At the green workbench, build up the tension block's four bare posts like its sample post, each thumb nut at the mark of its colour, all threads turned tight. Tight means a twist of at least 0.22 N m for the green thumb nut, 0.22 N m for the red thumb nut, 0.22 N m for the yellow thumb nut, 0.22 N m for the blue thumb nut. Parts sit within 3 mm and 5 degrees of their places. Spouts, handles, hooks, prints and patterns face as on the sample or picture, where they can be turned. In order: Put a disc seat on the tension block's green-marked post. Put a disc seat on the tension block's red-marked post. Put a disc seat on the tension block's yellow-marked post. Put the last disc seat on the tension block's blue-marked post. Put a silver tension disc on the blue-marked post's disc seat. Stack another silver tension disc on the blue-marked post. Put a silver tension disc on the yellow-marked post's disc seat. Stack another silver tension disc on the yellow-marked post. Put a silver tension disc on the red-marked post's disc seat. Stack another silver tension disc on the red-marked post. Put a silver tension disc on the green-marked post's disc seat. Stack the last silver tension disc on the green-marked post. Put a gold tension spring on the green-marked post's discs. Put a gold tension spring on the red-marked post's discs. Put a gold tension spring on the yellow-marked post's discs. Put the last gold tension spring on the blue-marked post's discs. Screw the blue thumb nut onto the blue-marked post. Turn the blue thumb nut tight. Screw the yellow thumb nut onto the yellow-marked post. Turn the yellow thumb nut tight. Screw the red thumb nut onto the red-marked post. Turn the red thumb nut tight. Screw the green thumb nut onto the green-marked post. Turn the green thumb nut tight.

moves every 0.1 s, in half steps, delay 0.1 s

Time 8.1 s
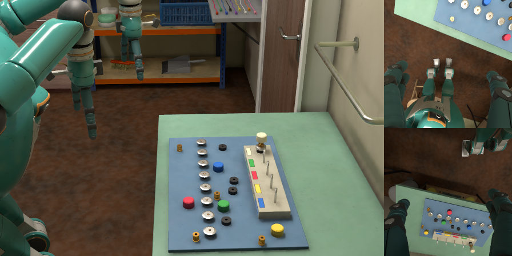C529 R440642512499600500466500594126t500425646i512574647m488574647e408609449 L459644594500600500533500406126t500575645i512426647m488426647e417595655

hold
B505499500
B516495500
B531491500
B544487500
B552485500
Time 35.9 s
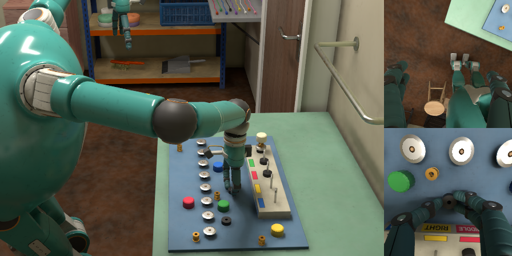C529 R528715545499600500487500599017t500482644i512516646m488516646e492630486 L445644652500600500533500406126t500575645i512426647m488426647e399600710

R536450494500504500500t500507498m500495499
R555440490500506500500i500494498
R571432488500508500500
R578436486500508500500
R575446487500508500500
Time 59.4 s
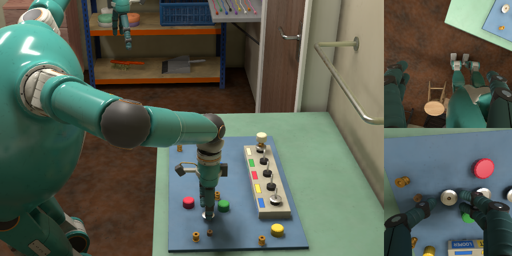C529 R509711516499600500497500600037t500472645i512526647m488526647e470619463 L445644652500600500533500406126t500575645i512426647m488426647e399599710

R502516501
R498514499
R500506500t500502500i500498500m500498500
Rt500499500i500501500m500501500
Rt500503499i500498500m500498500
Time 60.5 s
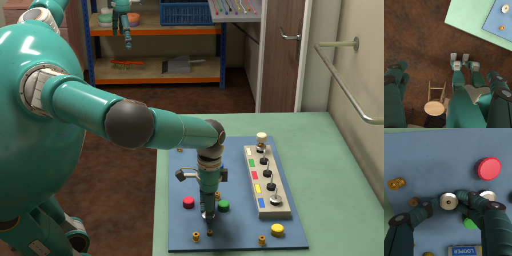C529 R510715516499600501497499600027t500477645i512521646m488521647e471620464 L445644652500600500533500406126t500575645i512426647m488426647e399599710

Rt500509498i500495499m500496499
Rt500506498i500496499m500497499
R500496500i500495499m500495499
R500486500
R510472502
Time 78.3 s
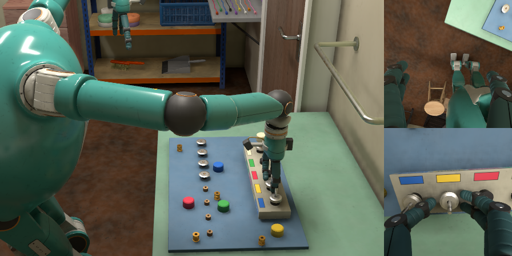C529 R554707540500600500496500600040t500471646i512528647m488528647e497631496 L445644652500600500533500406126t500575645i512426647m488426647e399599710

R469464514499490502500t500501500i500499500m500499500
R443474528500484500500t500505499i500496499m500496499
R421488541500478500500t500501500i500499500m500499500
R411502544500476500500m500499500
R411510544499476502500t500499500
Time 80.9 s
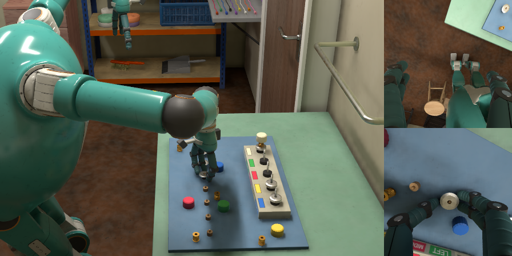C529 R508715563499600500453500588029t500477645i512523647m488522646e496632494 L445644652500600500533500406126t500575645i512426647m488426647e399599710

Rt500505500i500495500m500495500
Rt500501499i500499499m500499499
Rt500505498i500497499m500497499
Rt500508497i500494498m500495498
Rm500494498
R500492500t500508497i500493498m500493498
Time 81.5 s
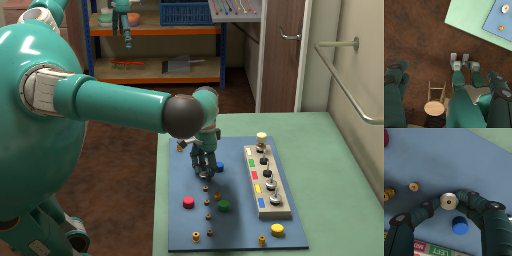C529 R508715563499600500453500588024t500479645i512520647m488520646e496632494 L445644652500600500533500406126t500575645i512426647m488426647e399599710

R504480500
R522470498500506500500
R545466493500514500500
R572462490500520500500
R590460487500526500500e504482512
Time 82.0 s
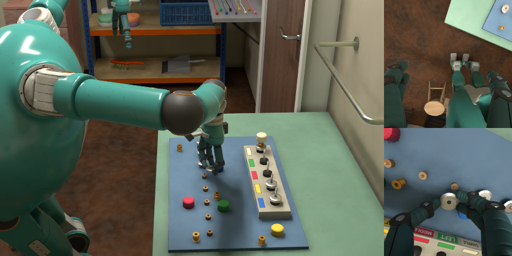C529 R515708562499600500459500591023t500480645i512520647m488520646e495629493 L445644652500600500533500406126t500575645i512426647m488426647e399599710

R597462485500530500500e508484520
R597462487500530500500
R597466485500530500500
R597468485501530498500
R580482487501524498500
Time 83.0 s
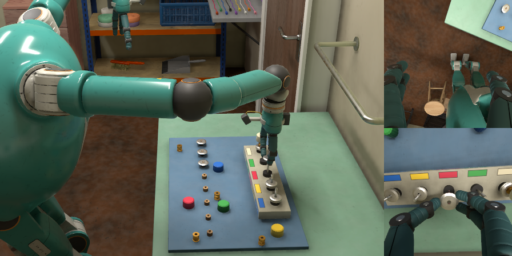C529 R553698557499600499497501600023t500480645i512520647m488520646e500628506 L445644652500600500533500406126t500575645i512426647m488426647e399599710

hold
hold
R501502503
R501506503
R502510501
R500514500
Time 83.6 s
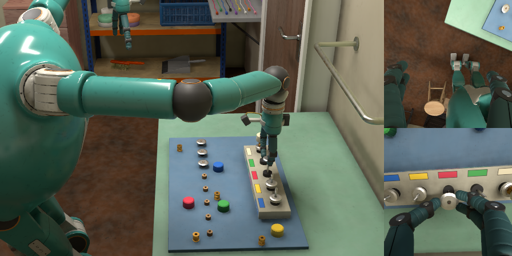C529 R553698557500600500497500600023t500480645i512520647m488520646e500629506 L445644652500600500533500406126t500575645i512426647m488426647e399599710

R500520500
R500526500
R500528500
R500526500
R500522500
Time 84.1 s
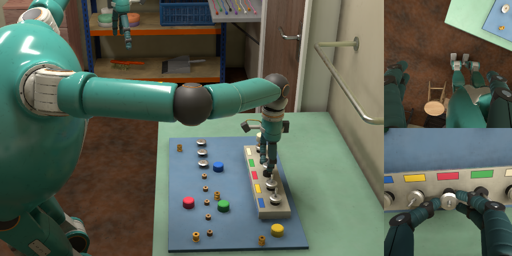C529 R553704557500600500497500600023t500480645i512520647m488520646e500632507 L445644652500600500533500406126t500575645i512426647m488426647e399599710

R500518500t500505499i500494499m500495499
R500512500t500502500i500498500m500498500
R500506500t500499500i500501500m500501500
Rt500498500i500502500m500502500
Rt500497500i500504500m500504500
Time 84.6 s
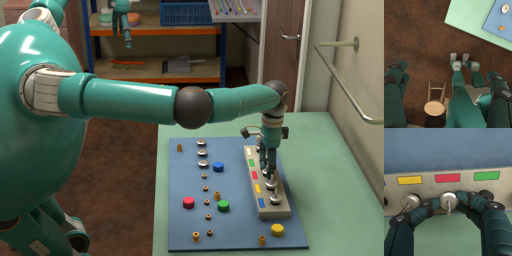C529 R553708557500600500497500600025t500478645i512521647m488521647e500634507 L445644652500600500533500406126t500575645i512426647m488426647e399599710

Rt500496500i500505500m500505500
Rt500495500i500506500m500505500
Rt500496500m500504500
Rt500497500
R500498500
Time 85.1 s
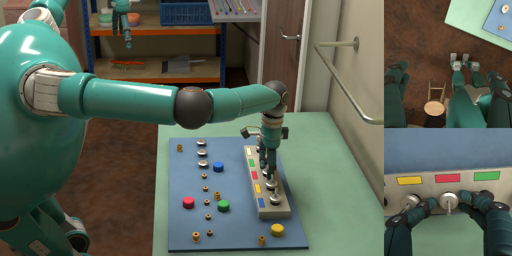C529 R553708557500600500497500600037t500473645i512527647m488526647e500634507 L445644652500600500533500406126t500575645i512426647m488426647e399599710

R500490500
R499480502
R490464505500496500500
R474452512500492500500t500501500i500499500m500499500
R448458525500486500500t500504499i500496499m500497499
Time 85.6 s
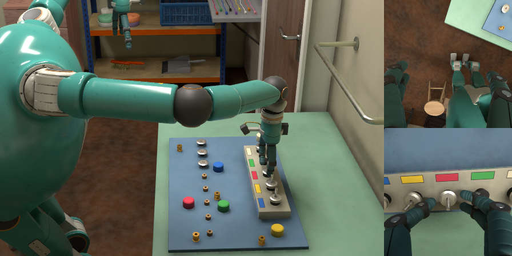C529 R553704557500600500496500600040t500471645i512528647m488528647e500631506 L445644652500600500533500406126t500575645i512426647m488426647e399599710

R424476538500482500500t500501500i500499500m500499500
R409496543499480502500i500499500
R407510544499480502500e498490495
R406520546500480500500
R409526545500480500500
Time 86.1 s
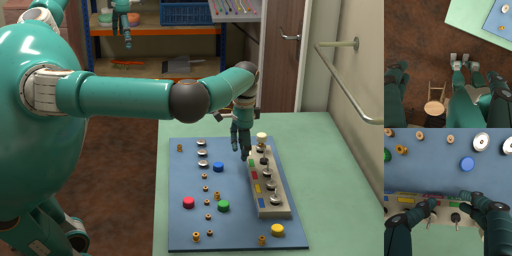C529 R532699567500600500479500598037t500473645i512526647m488527647e499626502 L445644652500600500533500406126t500575645i512426647m488426647e399599710

R414534543499482502500
R421536539501482503500
R442532530501484503500
R463524518500488500500
R482514508
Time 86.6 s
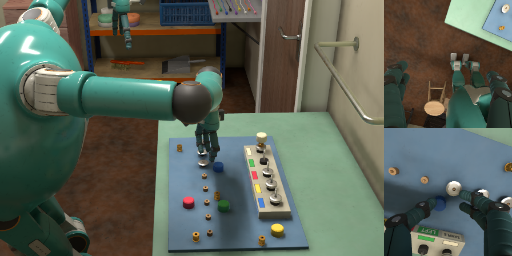C529 R510707577499600500463500593037t500473645i512526647m488527647e500630506 L445644652500600500533500406126t500575645i512426647m488426647e399599710

hold
hold
hold
R503510499
R501518498
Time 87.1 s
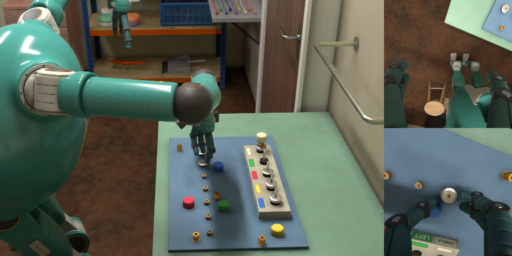C529 R508709578500600500460500592037t500473645i512526647m488527647e500631507 L445644652500600500533500406126t500575645i512426647m488426647e399599710

R500522500
R500522500t500503500i500497500m500497500
R500518500t500503499i500497499m500497499
R500512500t500503500i500497500m500497500
R500506500t500502500i500498500m500498500
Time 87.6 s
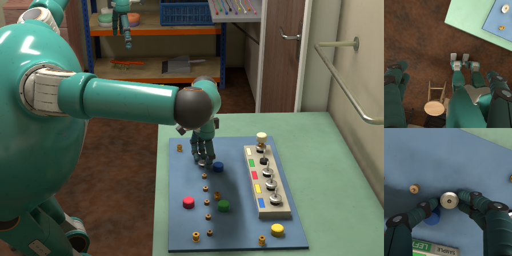C529 R508714578499600500461500592032t500475645i512524646m488524646e500634508 L445644652500600500533500406126t500575645i512426647m488426647e399599710

Rt500501500i500499500
hold
Rt500504500i500495500m500495500
hold
Ri500495500m500495500
Rt500501500i500499500m500499500
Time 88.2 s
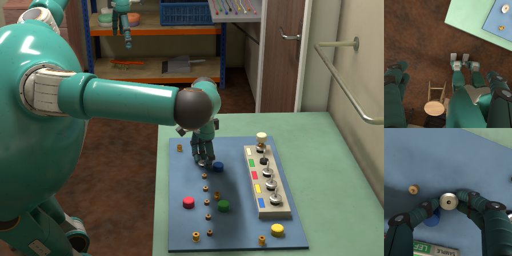C529 R508715578500600500461500592026t500478645i512521647m488521647e500634508 L445644652500600500533500406126t500575645i512426647m488426647e399599710

Rt500505499i500497499m500497499
Rt500508497i500495498m500495498
R500496500i500494498m500494498
R500486500t500509497i500492498m500492498
R508474496500502500500
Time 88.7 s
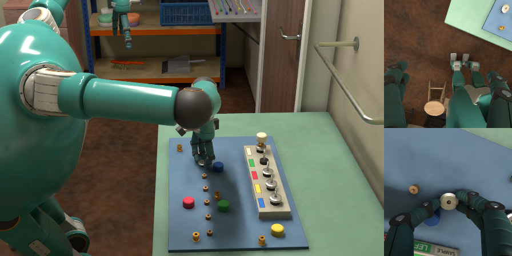C529 R508714578499600500461500592024t500479645i512520647m488520647e500634508 L445644652500600500533500406126t500575645i512426647m488426647e399599710

R523466489500506500500
R542462479500512500500i500493498m500493498
R563460468500516500500
R576462462500518500500e494476483
R581466460499520502500
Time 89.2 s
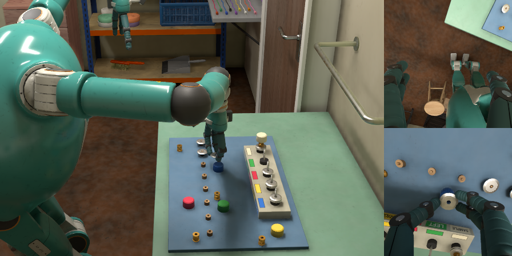C529 R519704573500600500470500595024t500479645i512520647m488520647e499630504 L445644652500600500533500406126t500575645i512426647m488426647e399599710

R583470460500520500500
R583474460500520500500
R584476459500520500500
R584480459500520500500
R575488464499516497500
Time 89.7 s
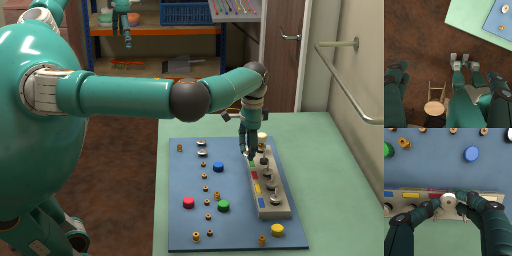C529 R542697562499600500489500599024t500479645i512520647m488520647e499627503 L445644652500600500533500406126t500575645i512426647m488426647e399599710

R557498472499512497500
R537504482500508500500
R516508491500504500500
R503508497
hold
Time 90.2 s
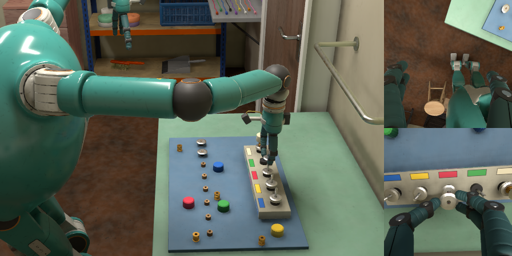C529 R554697557499600500497500600024t500479645i512520647m488520647e500628506 L445644652500600500533500406126t500575645i512426647m488426647e399599710

hold
hold
R499504502
R501508503
R501512503
R500514500
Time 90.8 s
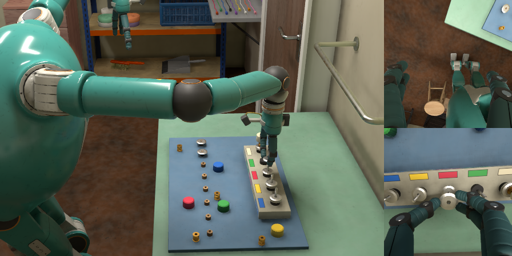C529 R553698557500600500497500600024t500479645i512520647m488520647e500629506 L445644652500600500533500406126t500575645i512426647m488426647e399599710

R500518500
R500520500
R500522500
R500522500
R500520500
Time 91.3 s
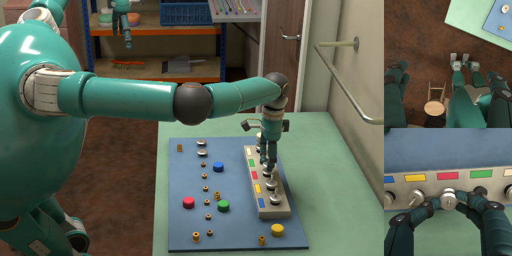C529 R553703557500600500497500600024t500479645i512520647m488520647e500631507 L445644652500600500533500406126t500575645i512426647m488426647e399599710

R500516500t500506498i500495498m500495498
R500512500t500502499i500498499m500498499
R500506500t500499500i500501500m500501500
R500502500t500498500i500502500m500502500
Rt500497500i500503500m500503500
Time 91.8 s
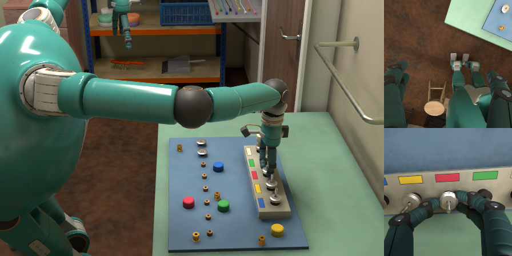C529 R553707557500600500497500600026t500478645i512520647m488520647e500633507 L445644652500600500533500406126t500575645i512426647m488426647e399599710

Rt500496500i500504500m500504500
Rt500494500i500507500m500506500
Rt500496500i500505500
hold
R500498500
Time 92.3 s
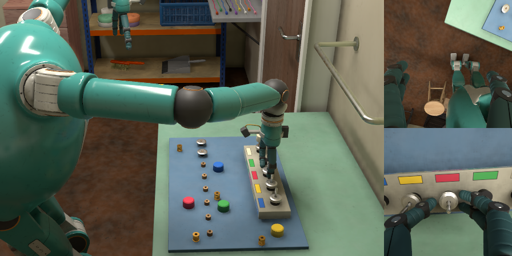C529 R553707557500600500497500600038t500472645i512527647m488526647e500633507 L445644652500600500533500406126t500575645i512426647m488426647e399599710

R500490500
R499480502
R491466507500494500500
R479456518500488500500i500499500m500499500
R457460535500482500500t500503499i500497499m500497499
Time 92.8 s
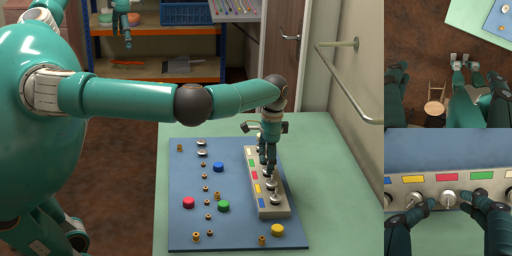C529 R553703557500600500495500600039t500471645i512528647m488528647e500631507 L445644652500600500533500406126t500575645i512426647m488426647e399599710

R436476553500478500500t500501500i500499500m500499500
R426492560500476500500t500503500i500497500m500498500e502484507
R425504564500476500500t500505499i500496499m500496499
R422514565499474502500t500500501i500501500m500500501
R422520565499474502500i500502500m500501500
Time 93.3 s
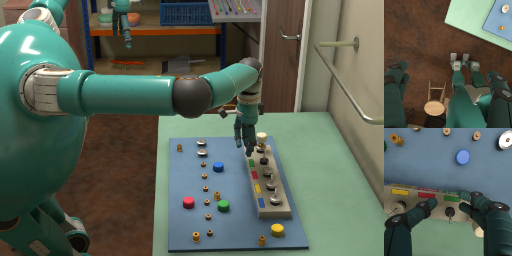C529 R536698571500600500475500597034t500474645i512525646m488525646e500626507 L445644652500600500533500406126t500575645i512426647m488426647e399599710

R423524563500476500500t500497501
R426528562500476500500
R429530559502474501500
R436532553501476503500
R452530538499480502500
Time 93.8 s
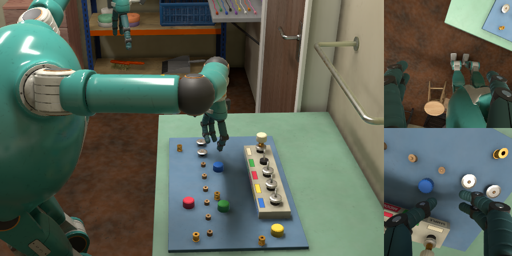C529 R515704588500600500453500588037t500473646i512526646m488526646e502630516 L445644652500600500533500406126t500575645i512426647m488426647e399599710

R469522525500486500500
R487512512
R497504503502498501500
hold
R500500500500500500500
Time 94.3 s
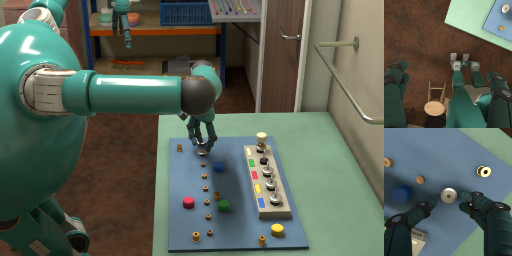C529 R507709594500600500443500582037t500472646i512526646m488526646e503633522 L445644652500600500533500406126t500575645i512426647m488426647e399599710

R500502500
R500508500
R501516498
R501522498
R500522500t500503500i500497500m500497500
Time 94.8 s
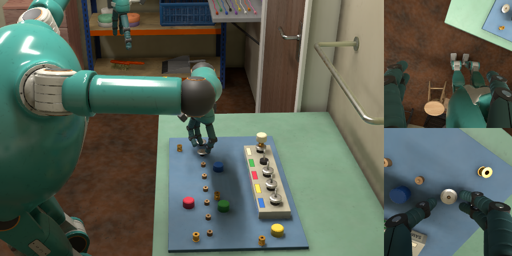C529 R507711594499600500443500582037t500472646i512526646m488526646e503634522 L445644652500600500533500406126t500575645i512426647m488426647e399599710

R500518500t500504499i500498500m500498500
R500512500t500503500i500497500m500498500
Rt500503499m500498500
R500502500t500499500i500501500m500501500
Rt500503500i500498500m500498500
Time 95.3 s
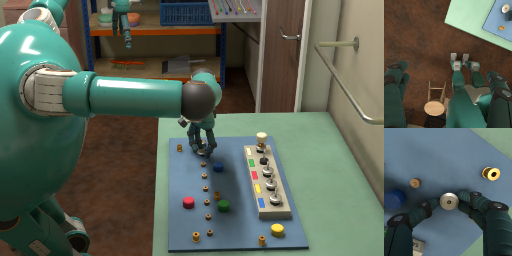C529 R507715594499600500443500582031t500476645i512524646m488524646e503636522 L445644652500600500533500406126t500575645i512426647m488426647e399599710

Ri500497500m500497500
Rt500504500i500496500m500496500
Rt500504500i500496500m500496500
Rt500501500i500500501m500499500
Rt500503499i500498499m500498499
Rt500507497i500495498m500495498
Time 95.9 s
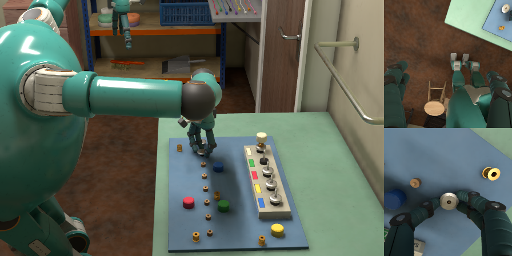C529 R507715594499600500443500582026t500478646i512522647m488521647e503636522 L445644652500600500533500406126t500575645i512426647m488426647e399599710

Rt500509497i500493498m500494498
R500498500i500494498
R500490500m500494498
R503480499i500494498
R518474492500498500500
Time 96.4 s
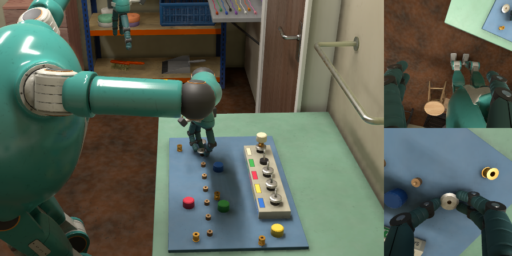C529 R507713594500600500443500582024t500480645i512521646m488521646e503636522 L445644652500600500533500406126t500575645i512426647m488426647e399599710

R539468482500494500500
R559464473500490500500e499474480
R575460464500490500500
R580462462500490500500
R583462460500488500500
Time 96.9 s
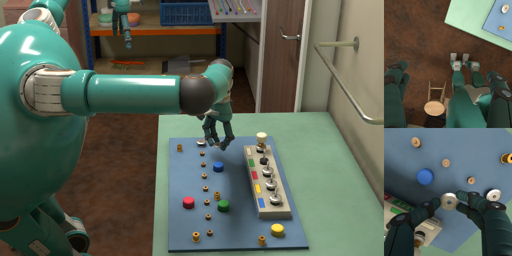C529 R522704587500600500438500578024t500480645i512521646m488521646e502631518 L445644652500600500533500406126t500575645i512426647m488426647e399599710

R583466460500488500500
R584468459500488500500
R584474459498488499500
R580480463500488500500
R562494472501490498500
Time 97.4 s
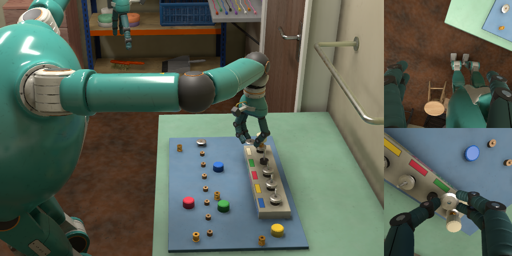C529 R545696576499600500429500571024t500480645i512521646m488521646e502628516 L445644652500600500533500406126t500575645i512426647m488426647e399599710

R542508479499494497500
R521514491
R507512498
hold
hold
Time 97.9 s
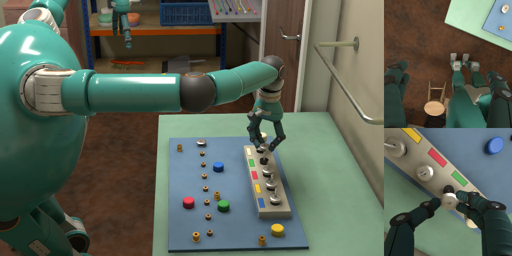C529 R553697573500600500427500568024t500480645i512521646m488521646e502630519 L445644652500600500533500406126t500575645i512426647m488426647e399599710

hold
R500504500
R500508500
R500512500
R500514500
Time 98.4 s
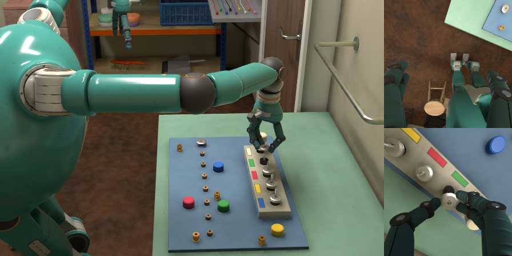C529 R553699573500600500427501568024t500480645i512521646m488521646e502630519 L445644652500600500533500406126t500575645i512426647m488426647e399599710

R500520500
R500526500
R500528500
R500528500
R500522500
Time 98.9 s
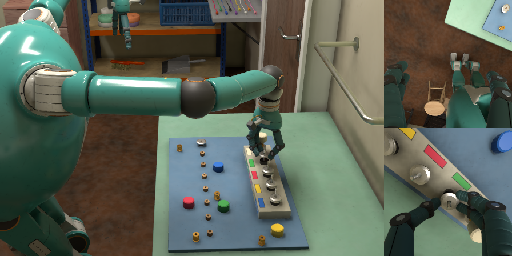C529 R553705573500600499427501568024t500480645i512521646m488521646e502633520 L445644652500600500533500406126t500575645i512426647m488426647e399599710

R500516500t500506498i500495499m500496499
R500510500t500502500i500498500m500498500
R500506500t500499500i500501500m500501500
Rt500498500i500502500m500502500
Rt500497500i500503500m500503500
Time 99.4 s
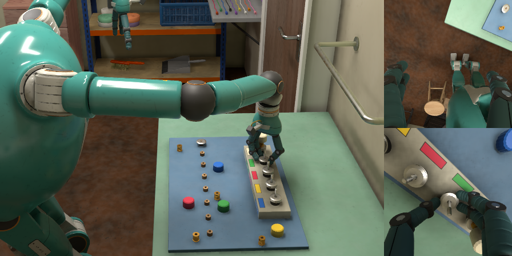C529 R553708573500600500427501568026t500478645i512522647m488522646e502636520 L445644652500600500533500406126t500575645i512426647m488426647e399599710

Rt500496500i500504500m500504500
Rt500494500i500505500m500505500
hold
hold
R500492500
R500478500
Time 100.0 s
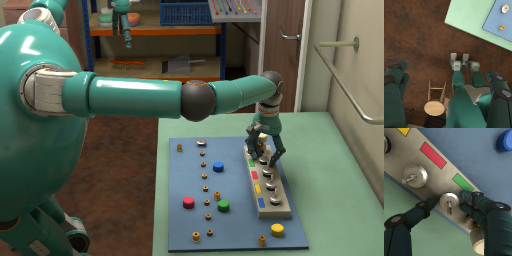C529 R553708573500600500427501568038t500472645i512527647m488527646e502636520 L445644652500600500533500406126t500575645i512426647m488426647e399599710

R500458500
R497446501
R488448508t500504499i500497499m500497499
R476462519500502500500t500500501i500499500m500501500
R456478537500508500500t500503500i500497500m500498500
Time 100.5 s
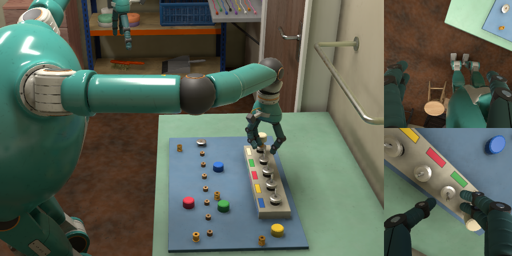C529 R552698574501600500427501568038t500472645i512527646m488527646e502630519 L445644652500600500533500406126t500575645i512426647m488426647e399599710

R436494551500510500500t500499501i500500501m500500501
R424506561500510500500
R423514563499510502500t500499500i500501500e501496522
R423520563501508503500
R423524563502508501500
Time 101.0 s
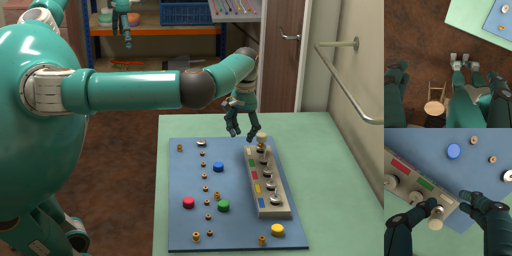C529 R535696587500600499433501574037t500473646i512526647m488527647e502628521 L445644652500600500533500406126t500575645i512426647m488426647e399599710

R425530559500510500500
R426532560500510500500
R429534559499510502500
R437532554500510500500
R454528538502508501500
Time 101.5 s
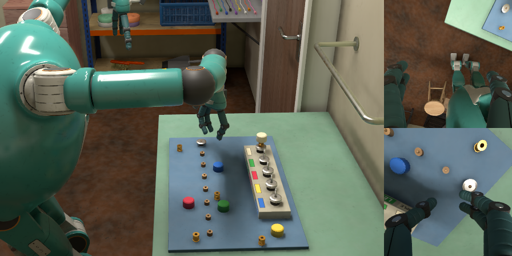C529 R514704603500600499439500579037t500473646i512526647m488527647e503631532 L445644652500600500533500406126t500575645i512426647m488426647e399599710

R470522523502506501500
R486514510
R497504503500500500500
hold
hold
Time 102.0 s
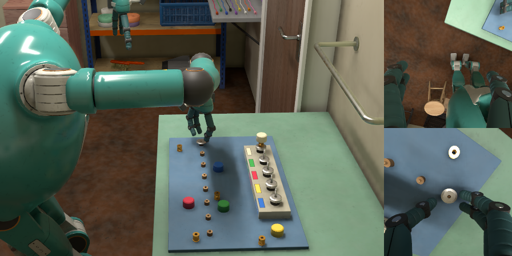C529 R507709609500600500443500582037t500473646i512526647m488527647e502634537 L445644652500600500533500406126t500575645i512426647m488426647e399599710

R500508500
R500518500
R500522500
R502520501t500503500i500497500m500497500
R500516500t500504499m500497499
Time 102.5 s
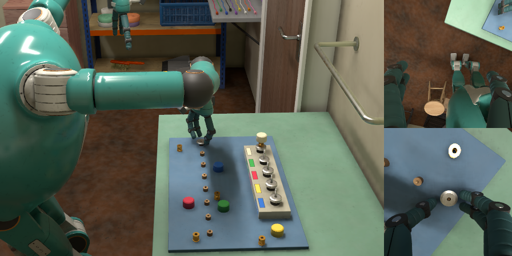C529 R507713609500600500443500582037t500473646i512526647m488526647e502636537 L445644652500600500533500406126t500575645i512426647m488426647e399599710

R500512500t500503500m500497500
R500506500t500503499i500498499m500497499
Rt500499500i500499500m500501500
R500500500t500503500i500496500m500496500
Rt500504500
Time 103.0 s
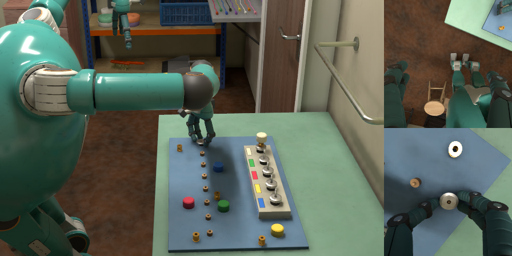C529 R507715609500600500443500582030t500476645i512523646m488523646e502638538 L445644652500600500533500406126t500575645i512426647m488426647e399599710

Ri500496500m500496500
Rt500499500i500499500m500500501
Rt500503499i500498499m500498499
Rt500506498i500495498m500495498
R500498500t500509497i500494498m500493498
